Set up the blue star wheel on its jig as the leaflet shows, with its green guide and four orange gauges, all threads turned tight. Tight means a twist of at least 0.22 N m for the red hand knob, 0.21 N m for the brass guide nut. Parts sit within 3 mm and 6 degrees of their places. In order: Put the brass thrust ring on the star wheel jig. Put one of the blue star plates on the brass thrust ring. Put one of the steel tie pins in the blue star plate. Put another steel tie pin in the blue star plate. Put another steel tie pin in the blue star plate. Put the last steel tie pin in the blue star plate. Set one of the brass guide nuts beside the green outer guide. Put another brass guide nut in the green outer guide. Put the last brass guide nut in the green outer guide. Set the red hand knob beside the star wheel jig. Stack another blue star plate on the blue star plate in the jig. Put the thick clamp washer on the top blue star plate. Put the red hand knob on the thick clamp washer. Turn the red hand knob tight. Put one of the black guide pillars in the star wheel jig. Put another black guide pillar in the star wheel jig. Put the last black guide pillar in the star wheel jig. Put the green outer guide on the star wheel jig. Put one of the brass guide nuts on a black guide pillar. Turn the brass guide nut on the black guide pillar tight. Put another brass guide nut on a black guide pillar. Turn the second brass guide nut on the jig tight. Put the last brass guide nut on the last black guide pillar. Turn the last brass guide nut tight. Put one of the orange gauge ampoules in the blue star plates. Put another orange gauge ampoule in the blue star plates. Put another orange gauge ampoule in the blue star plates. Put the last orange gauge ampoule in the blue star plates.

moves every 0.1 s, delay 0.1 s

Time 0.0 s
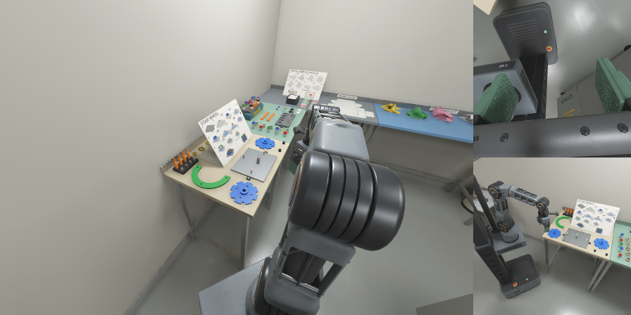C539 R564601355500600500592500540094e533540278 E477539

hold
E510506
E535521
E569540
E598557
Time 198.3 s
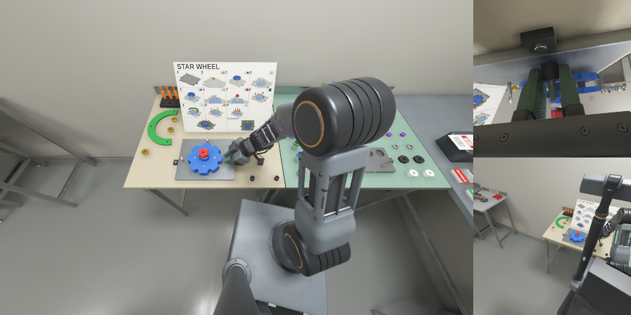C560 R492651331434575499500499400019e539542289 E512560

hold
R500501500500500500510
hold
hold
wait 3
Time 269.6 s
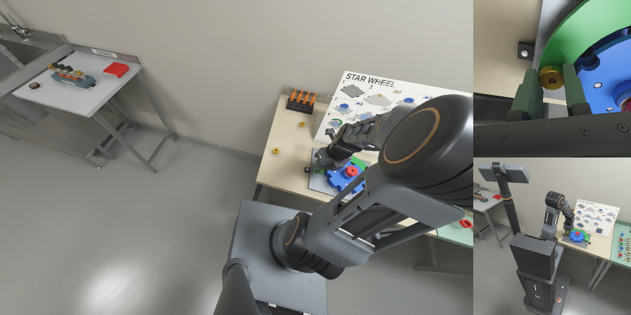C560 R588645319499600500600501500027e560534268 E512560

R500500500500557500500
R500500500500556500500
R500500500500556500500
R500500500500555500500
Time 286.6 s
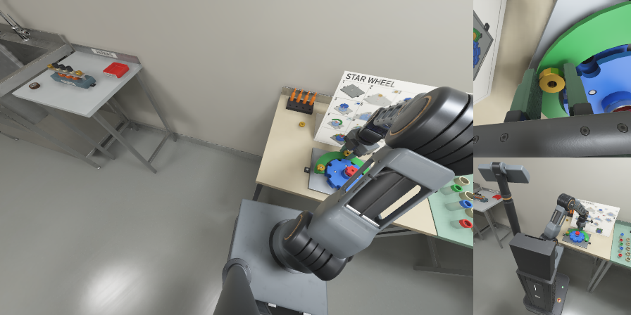C560 R619645335500600500520500402029e577544284 E512560

R500499500500556500500
R500499500500556500500
R500499500500556500500
R500499500500556500500
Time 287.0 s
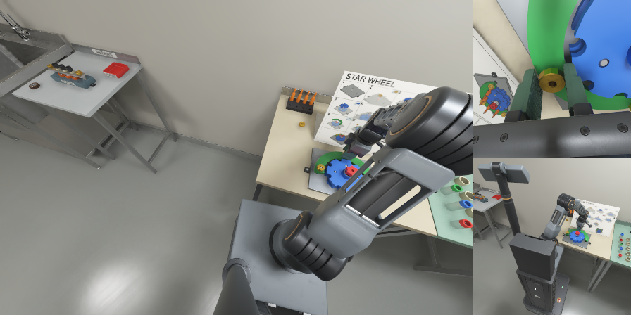C560 R619645335499600500442499419029e577543284 E512560

R500499500500556500500
R500499500500557500500
R500499500500557500500
R500499500500556500500
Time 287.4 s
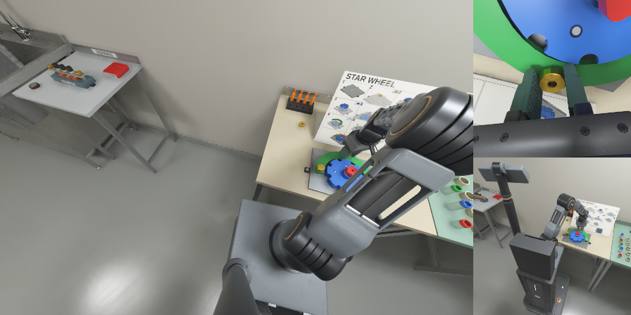C560 R619645335500600500401500487029e577543283 E512560

R500499500500552500510
R500499500500533500508
hold
hold
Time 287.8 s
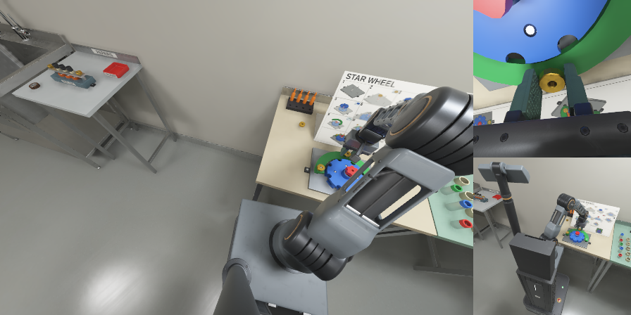C560 R619645335500600500411500546038e577543283 E512560

hold
R500500500
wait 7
R500501500
hold
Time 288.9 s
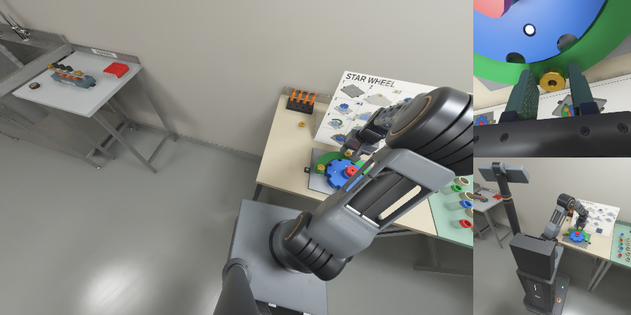C560 R619645335500600500411500546037e577543283 E512560

hold
hold
R500499500500476500500
R500499500500451500500
R500500500500441500500
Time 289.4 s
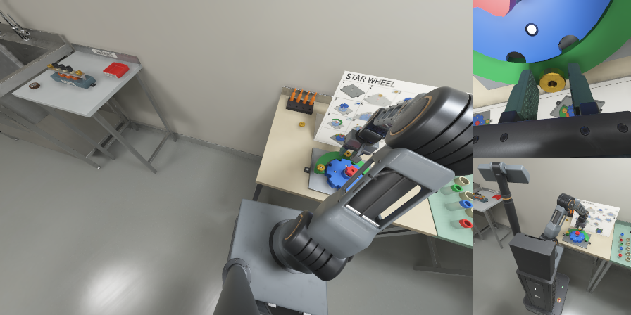C560 R619645335500600500406500534037e577543283 E512560

R500500500500440500500
R500500500500439500500
R500499500500439500500
R500500500500440500500
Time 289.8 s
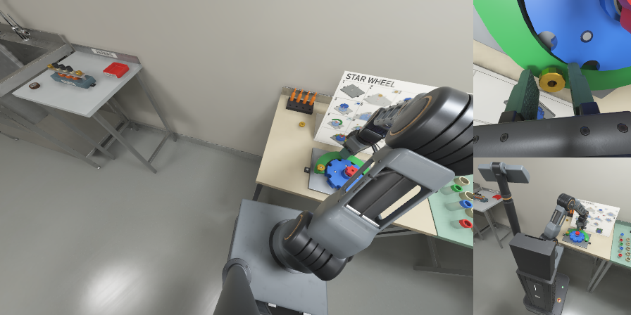C560 R619645335500600500414500449037e577543283 E512560

R500500500500439500500
R500500500500440500500
R500499500500439500500
R500499500500439500500
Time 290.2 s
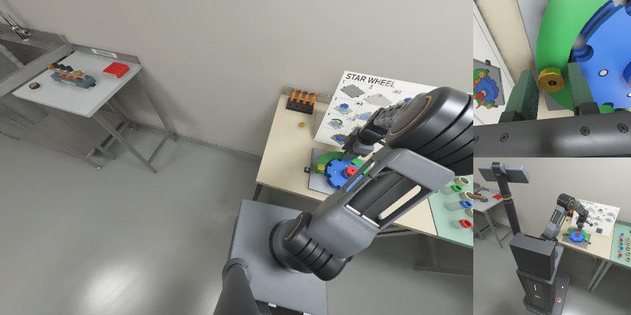C560 R619645335500600500484500401037e577543283 E512560

R500500500500439500500
R500500500500439500500
R500500500500440500500
R500500500500439500500
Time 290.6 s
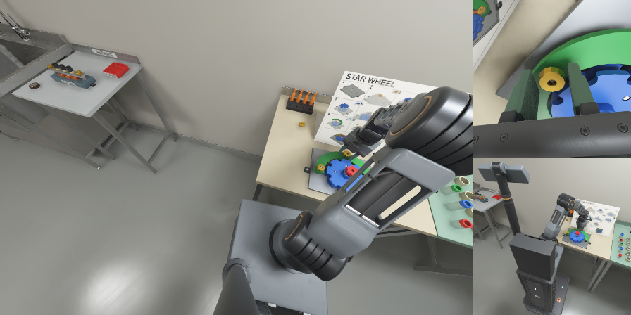C560 R619645335500600500567500425037e577543283 E512560

R500500500500440500500
R500500500500439500500
R500500500500439500500
R500500500500439500500
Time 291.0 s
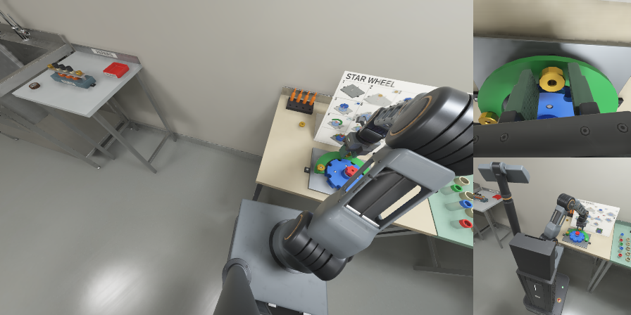C560 R619645335499600500599501516037e577543283 E512560

R500500500500440500500
R500500500500439500500
R500500500500440499500
R500500500500440499500
